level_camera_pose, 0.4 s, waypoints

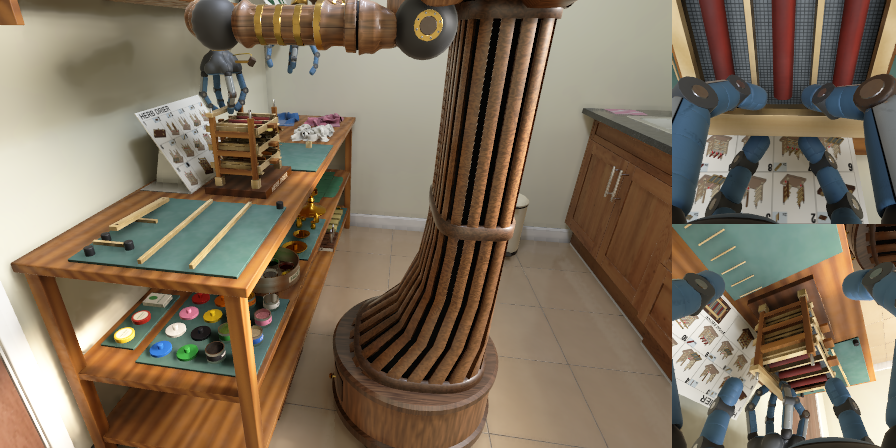R -171 123 1630, -14 97 -22, 18 -19 -97, 140, tips 0 -80 179, 79 0 179, 0 79 179, -79 0 179. L -371 233 1374, 2 100 1, 56 0 -83, 50, tips 0 35 179, 34 0 178, 0 -35 178, -35 -1 178. Base. Camera 1302, 0 44 90, 100 0 0
R457531657486597478518481403140t500500500i500500500m500500500r500500500 L407558593502600501556500417050t500500500i500500500m500500500r500500500 B500500500

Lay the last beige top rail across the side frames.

L407555593502600501556500417051i501500500m500499500r499500500
